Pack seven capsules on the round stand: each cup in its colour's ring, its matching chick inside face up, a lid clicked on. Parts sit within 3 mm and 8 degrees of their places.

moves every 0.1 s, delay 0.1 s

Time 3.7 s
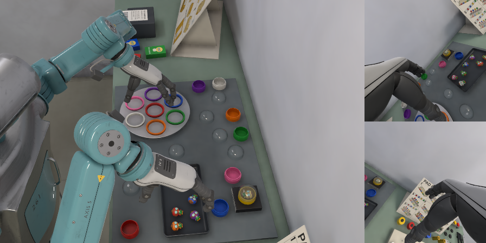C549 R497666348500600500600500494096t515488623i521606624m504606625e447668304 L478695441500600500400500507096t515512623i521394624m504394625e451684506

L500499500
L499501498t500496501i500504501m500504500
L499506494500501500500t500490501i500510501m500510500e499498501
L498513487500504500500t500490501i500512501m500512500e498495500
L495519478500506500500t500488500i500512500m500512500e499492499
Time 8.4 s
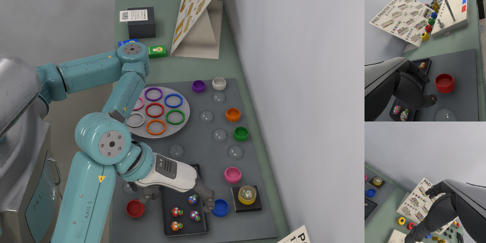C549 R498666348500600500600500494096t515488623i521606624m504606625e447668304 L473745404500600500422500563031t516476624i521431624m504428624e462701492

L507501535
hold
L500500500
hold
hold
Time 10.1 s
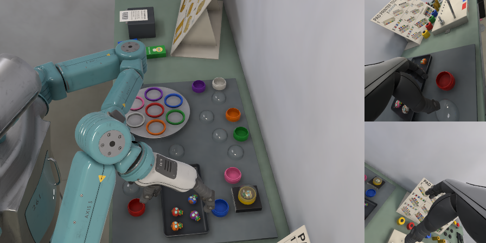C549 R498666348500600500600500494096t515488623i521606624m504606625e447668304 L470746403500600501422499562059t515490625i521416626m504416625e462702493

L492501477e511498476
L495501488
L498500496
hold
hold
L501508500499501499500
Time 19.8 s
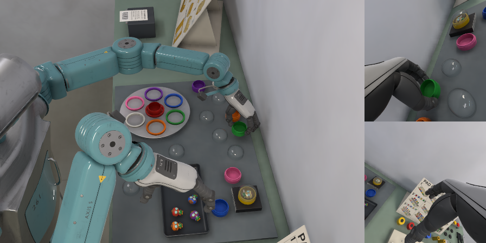C549 R498666348500600500600500494096t515488623i521606624m504606625e447668304 L545746464500600500415500552044t515483624i521424626m504424625e458703499

L456492514499503500500e467495538
L455498514499503501500
L455502514500504501500
L455505515500504501500
L455506515500503501500
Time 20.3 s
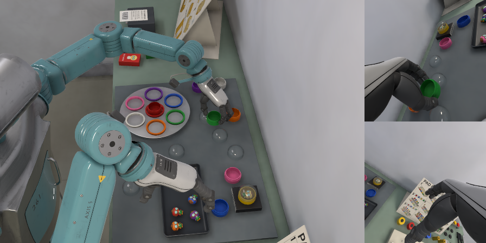C549 R498666348500600500600500494096t515488623i521606624m504606625e447668304 L526742470501600500417500556044t515483624i521424625m504424625e441701518

L455507515499503501500
L456506514499503500500
L459506513500503500500
L468505510500503501500
L478504507
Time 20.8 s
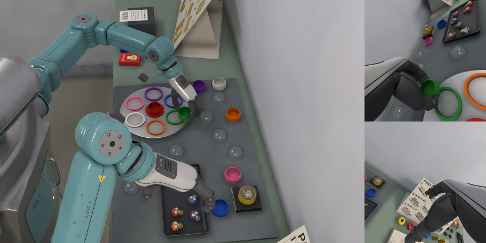C549 R498666348500600500600500494096t515488623i521606624m504606625e447668304 L500746478501600500421501561044t515483624i521424625m504424625e419701529

L489502504
hold
hold
hold
L501505499
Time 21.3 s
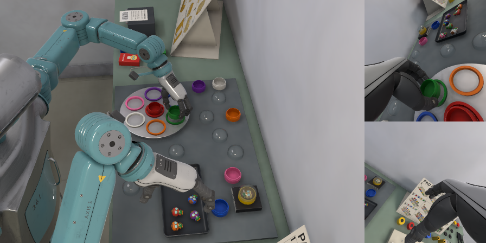C549 R498666348500600500600500494096t515488623i521606624m504606625e447668304 L494747480500600500422500563044t515483624i521424625m504424625e414701531

L500509499501500500500
L500510500
L500506500t500494499i500505499
L500503500t500498500i500502500m500501500
L500502500t500501500i500499500m500499500
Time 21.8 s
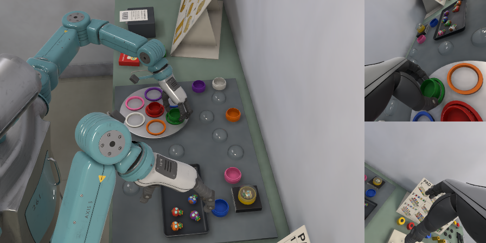C549 R498666348500600500600500494096t515488623i521606624m504606625e447668304 L494750480500600500422500563044t515483624i521424625m504424625e414701531

Lt500501500i500498500m500498500
Lt500501500i500498500m500497500
Lt500502500i500497500m500497500
L500498500t500502500
L500489500t500505500i500494500m500493500
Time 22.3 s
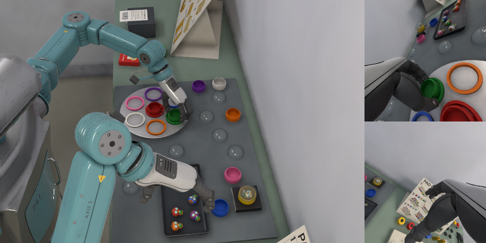C549 R498666348500600500600500494096t515488623i521606624m504606625e447668304 L494751480500600500422500563049t515485624i521422625m504422625e414701531

L501480501m500494500
L504483507m500496500
L509492516
L516500531
L523502542
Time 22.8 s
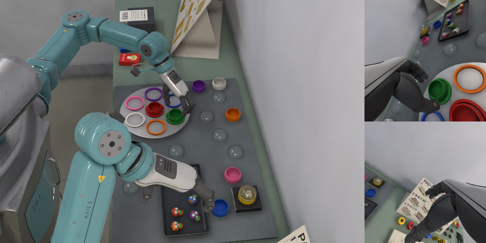C549 R498666348500600500600500494096t515488623i521606624m504606625e447668304 L496744483500600500422500563059t515490624i522416625m504415625e415701531

L526502548
L526501548e517499495
L525501548
L525501546
L519502536
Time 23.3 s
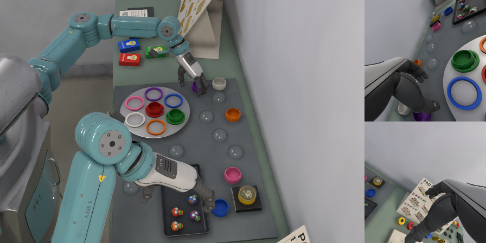C549 R498666348500600500600500494096t515488623i521606624m504606625e447668304 L509745507500600500422500563060t515490624i521416625m504415625e422701528

L513502524
L506500513
hold
hold
L500500500500500500500
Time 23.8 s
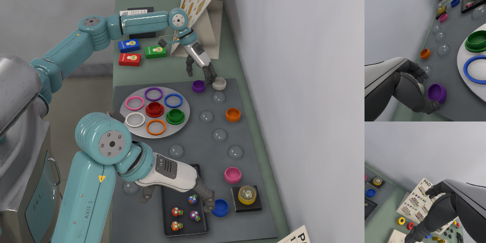C549 R498666348500600500600500494096t515488623i521606624m504606625e447668304 L515746519500600500422500563060t515490624i521416625m504415625e429702525

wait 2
L500509500
L500517500
L499518500
L500514500t500497500i500503500m500503500
L500510500t500491500i500508500m500508500
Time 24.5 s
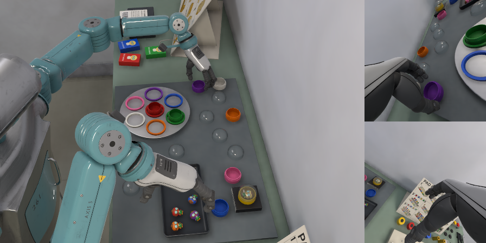C549 R498666348500600500600500494096t515488623i521606624m504606625e447668304 L515751519500600500422500563060t515490624i521416625m504415625e428703525

L500505500t500498500i500501500m500501500
L500502500t501495500i500503500m500501500
Lt500499500i500503500m500502500
Lt500496500i500505500m500505500
Lt500496500i500505500m500505500
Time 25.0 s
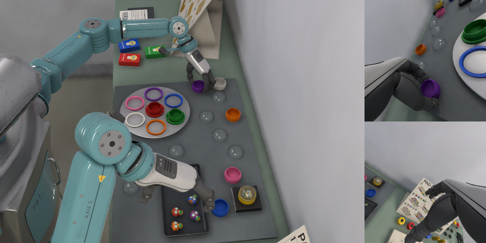C549 R498666348500600500600500494096t515488623i521606624m504606625e447668304 L515753519500600500422500563050t515485625i521421626m504419625e428704525

Lt500501500i499500500m500505500
Lt500497500i499502500m501500500
Lt501493499i500505499m500500499
L498496500t501491499i500506499
L494492499t501491499i500506499m500502500
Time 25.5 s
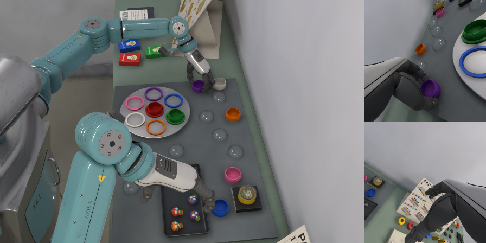C549 R498666348500600500600500494096t515488623i521606624m504606625e447668304 L515753519500600500422500563045t515484625i521424626m504424625e428704525

L483487495m500503500
L471485492
L462486490
L457490489
L455495488
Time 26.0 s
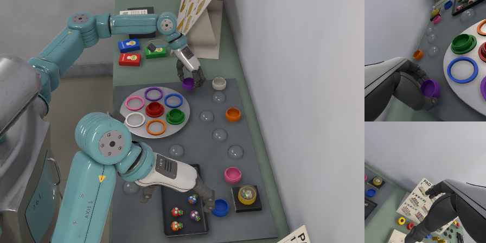C549 R498666348500600500600500494096t515488623i521606624m504606625e447668304 L506748516500600501422500563044t515483625i521424625m504424625e416701530

L454499487
L455501487e456493504
L458502488e459496501
L467501491
L478500494
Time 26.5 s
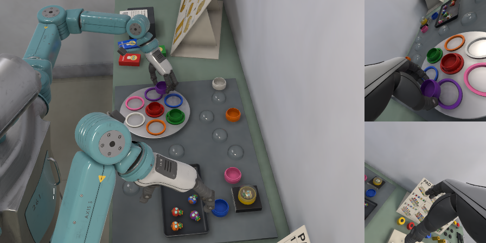C549 R498666348500600500600500494096t515488623i521606624m504606625e447668304 L483746510500600501422500563044t515483625i521424625m504424625e393698533

L490500497
L497500499
hold
hold
L500505501
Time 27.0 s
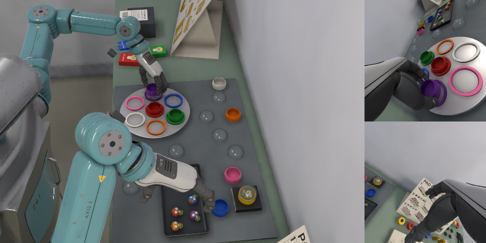C549 R498666348500600500600500494096t515488623i521606624m504606625e447668304 L474747507500600500422500563044t515483625i521424625m504424625e387697533

L500510501
L500510500500499500500
L500507500t500494499i500505499m500501499
Lt500498500i500502500m500501500
L500502500t500501500i500499500m500499500
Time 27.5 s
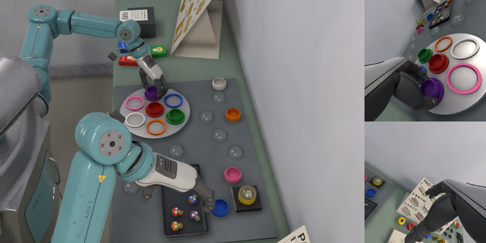C549 R498666348500600500600500494096t515488623i521606624m504606625e447668304 L474750507500600500422500562044t515483624i521424625m504424625e387697533

Lt500502500i500499500m500499500
Lt500502500i500498500m500498500
Lt500503500i500497500m500497500
L500499501
L500492501t500506500i500495500m500493500
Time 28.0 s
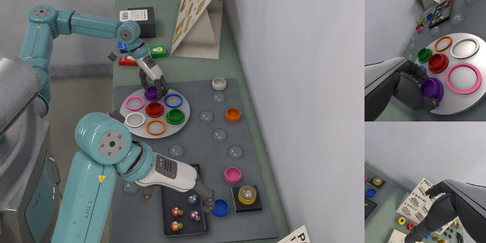C549 R498666348500600500600500494096t515488623i521606624m504606625e447668304 L474751507500600500422500562049t515485625i521421625m504422625e387697533

L501485500
L506482498m500496500
L513483495500499500500m500499500
L525491491500497500500
L536498488500496500500
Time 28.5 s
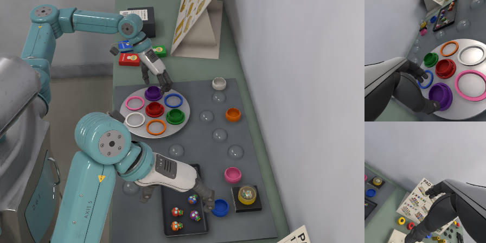C549 R498666348500600500600500494096t515488623i521606624m504606625e447668304 L478743506500600500421500561060t515491625i521416625m504415625e389697533

L546502484500495500500
L552502482500494500500
L554502481500494500500
L554502481500494500500t500499500
L554502482500494499500
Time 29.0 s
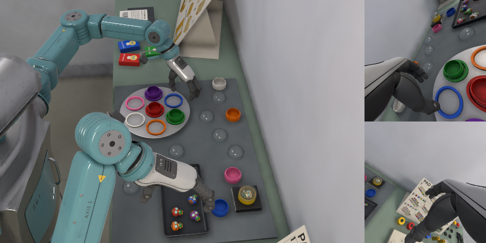C549 R498666348500600500600500494096t515488623i521606624m504606625e447668304 L504744498499600500415499553060t515491625i521416625m504415625e413700531

L555502482500494499500e550503478
L555502482500494499500
L554502482501494499500
L548503483501494499500
L542502486501495499500
